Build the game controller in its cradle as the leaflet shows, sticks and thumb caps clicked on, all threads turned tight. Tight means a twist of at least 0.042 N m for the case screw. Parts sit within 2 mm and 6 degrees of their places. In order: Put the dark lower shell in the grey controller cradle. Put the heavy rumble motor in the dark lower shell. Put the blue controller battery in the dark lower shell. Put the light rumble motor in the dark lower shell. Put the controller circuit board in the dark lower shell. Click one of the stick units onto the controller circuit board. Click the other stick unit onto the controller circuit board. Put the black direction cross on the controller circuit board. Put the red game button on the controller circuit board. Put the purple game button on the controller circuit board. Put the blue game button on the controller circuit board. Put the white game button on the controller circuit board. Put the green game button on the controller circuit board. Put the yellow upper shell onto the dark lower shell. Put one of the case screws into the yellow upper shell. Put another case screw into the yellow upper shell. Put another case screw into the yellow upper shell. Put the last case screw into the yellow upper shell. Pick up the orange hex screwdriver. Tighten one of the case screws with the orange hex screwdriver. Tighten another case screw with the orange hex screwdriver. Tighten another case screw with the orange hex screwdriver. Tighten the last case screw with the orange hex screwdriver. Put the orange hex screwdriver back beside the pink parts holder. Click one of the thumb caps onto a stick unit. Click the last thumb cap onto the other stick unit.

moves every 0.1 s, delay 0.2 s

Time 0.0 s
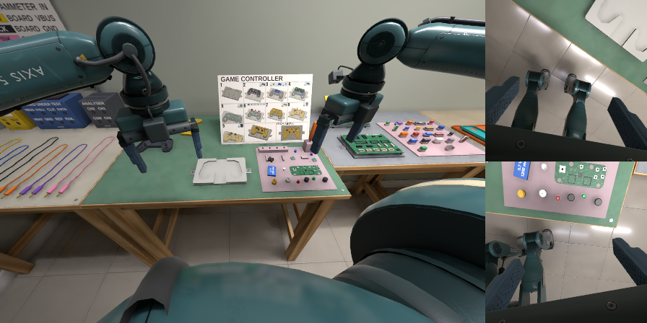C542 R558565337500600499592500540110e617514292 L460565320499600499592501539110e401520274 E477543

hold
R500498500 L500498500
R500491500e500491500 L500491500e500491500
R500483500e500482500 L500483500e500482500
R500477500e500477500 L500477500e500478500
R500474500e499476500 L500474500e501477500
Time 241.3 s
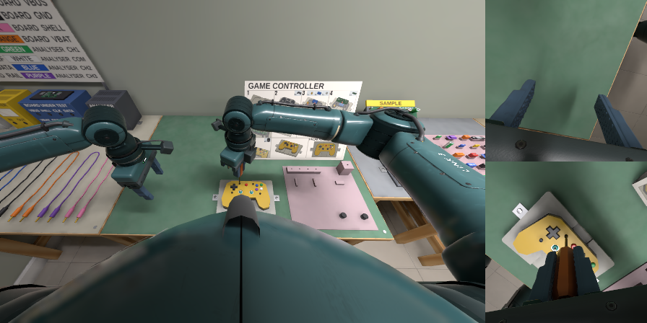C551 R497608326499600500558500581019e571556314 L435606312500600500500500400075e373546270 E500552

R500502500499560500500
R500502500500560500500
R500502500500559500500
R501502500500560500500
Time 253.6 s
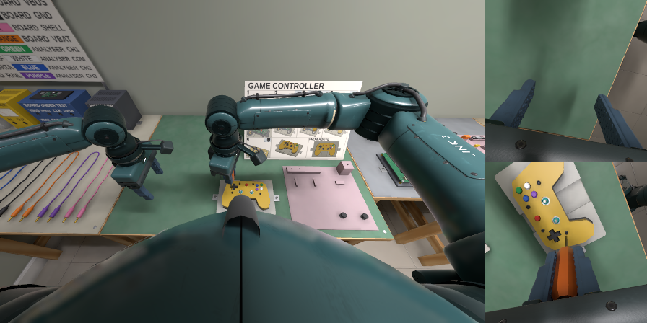C551 R491604317502600499473499404019e565545317 L435606312500600500500500400075e373546270 E500552

R500508500
R500506500500504501500
R500504500500524501500
R500502500500546500500
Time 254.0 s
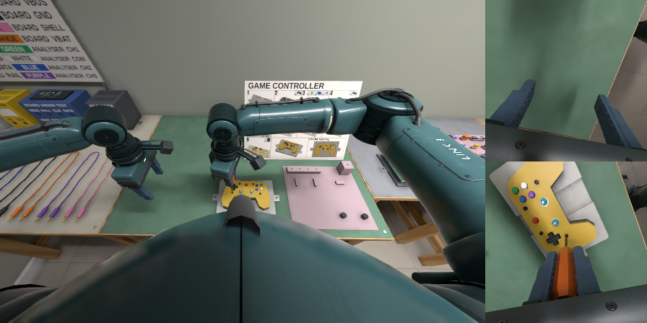C551 R491608317502600499472499404019e565547317 L435606312500600500500500400075e373546270 E500552

R500502500500556500500
R500502500500558500500e501505499
R500502500500558500500
R500502500499558500500
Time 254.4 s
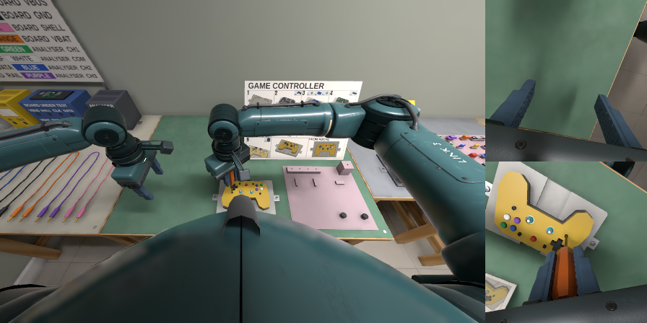C551 R491608317501600498413500451019e565550317 L435606312500600500500500400075e373546270 E500552

R500502500499558500500
R500502500500558500500
R500502499500559500500
R500502500500559500500e502507498
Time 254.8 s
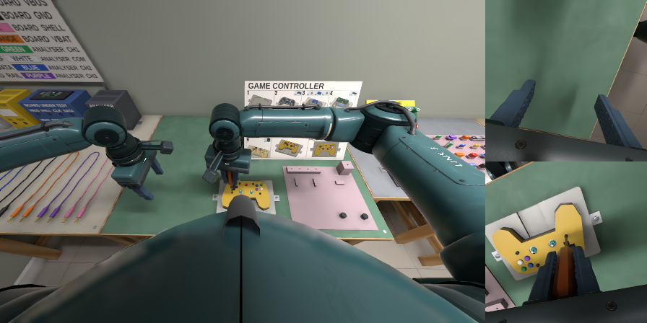C551 R491608317500600498403500525019e566553316 L435606312500600500500500400075e373546270 E500552

R500502500499558500500
R500502500499558500500
R500502500500559500500
R500502500500559500500
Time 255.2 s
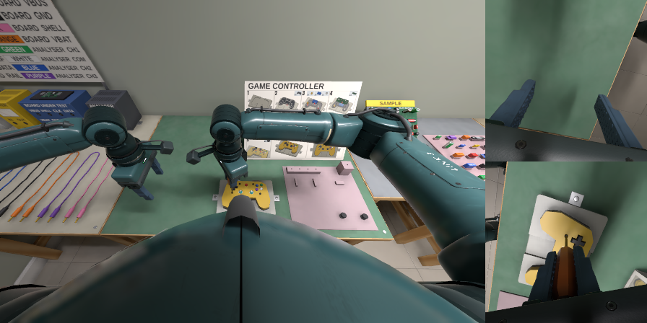C551 R491608317499600499457501590019e566556315 L435606312500600500500500400075e373546270 E500552

R500502500499558500500
R500502500499558501500e500510497
R500502500500558500500
R500502500500558500500
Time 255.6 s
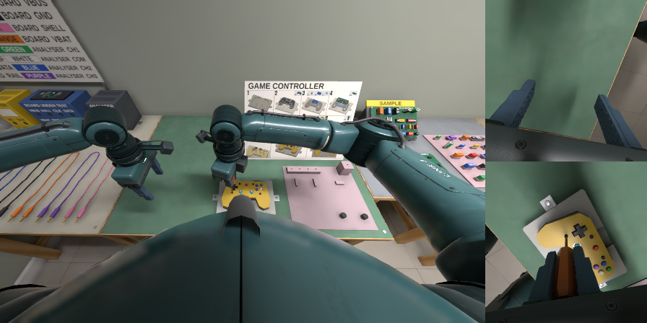C551 R491608317499600500542501591019e566561314 L435606312500600500500500400075e373546270 E500552

R500502500500558500500
R500502500500559500500e500502499
R500502500500559500500e500499500
R500502500499558501500e500499500
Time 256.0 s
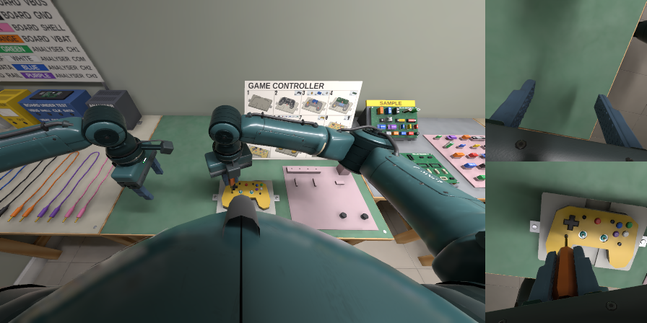C551 R491608317500600501597500526019e565566312 L435606312500600500500500400075e373546270 E500552

R500502500500558501500e500500500
R500502500500558500500
R500502500500558500500e497511496
R500502500499554500500
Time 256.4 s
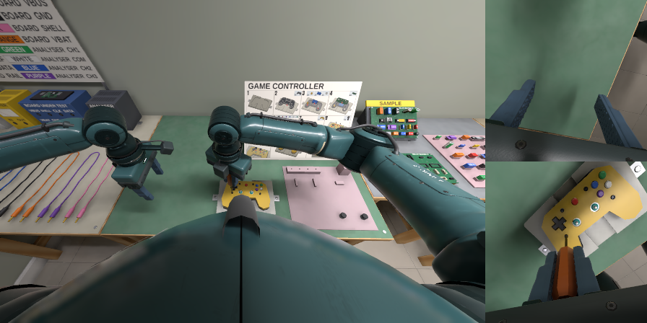C551 R491608317500600501582500442019e565565313 L435606312500600500500500400075e373546270 E500552

R500502500500534500500
R500502500500511500500
R500499500500495500500
R500497500500487500500
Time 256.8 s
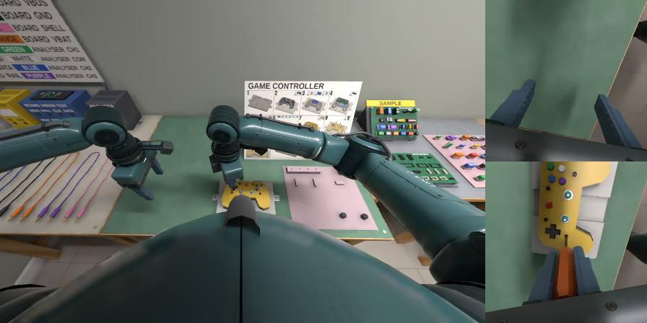C551 R491608317501600500533500405019e563569311 L435606312500600500500500400075e373546270 E500552

R500496500500490500500
R500498500500496500500
hold
hold
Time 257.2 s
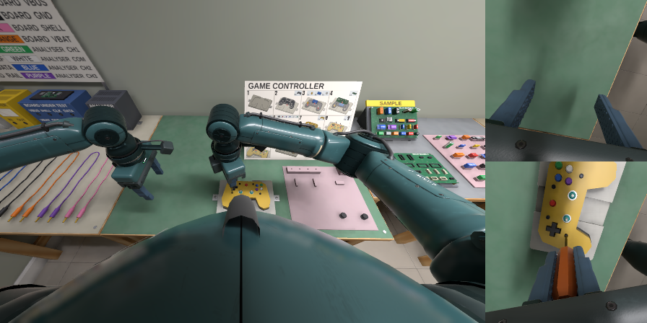C551 R491607317501600500544500410019e563568311 L435606312500600500500500400075e373546270 E500552

R500499500500476500500
R500498500500451500500e505486505
R500498500500443501500
R500500500500443501500
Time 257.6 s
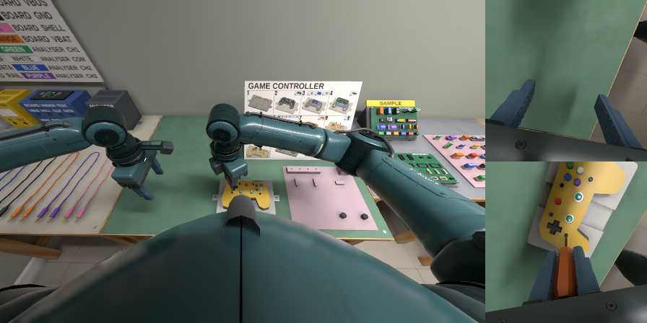C551 R491607317501600501565500424019e563567312 L435606312500600500500500400075e373546270 E500552

R500500500500443500500
R500499500500443500500
R500500500500443500500
R500500500501442500500e502487504
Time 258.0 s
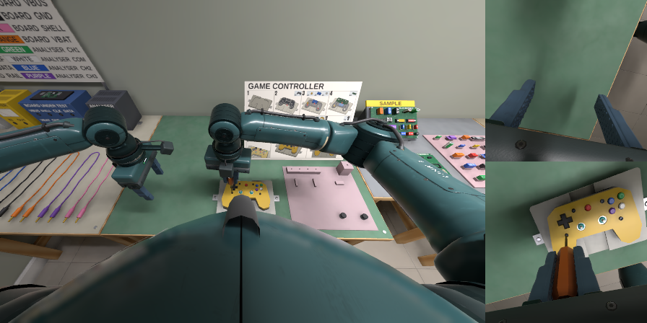C551 R491607317499600500599501511019e566561314 L435606312500600500500500400075e373546270 E500552

R500500500501442500500
R499499500500442500500
R500500500500443500500
R500500500500443500500
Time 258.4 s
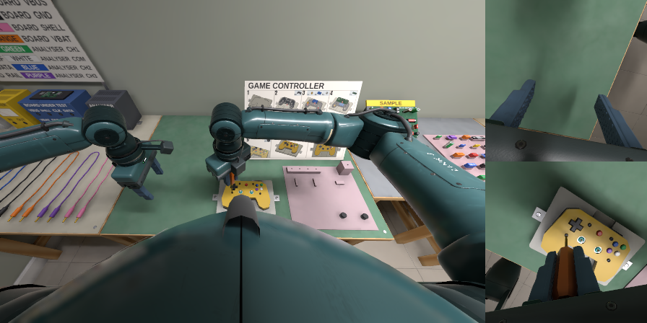C551 R491606317498600500555501584019e566556315 L435606312500600500500500400075e373546270 E500552

R500500500501442500500
R500499500501442500500
R500499500500443500500e500490502
R500500500500443500500
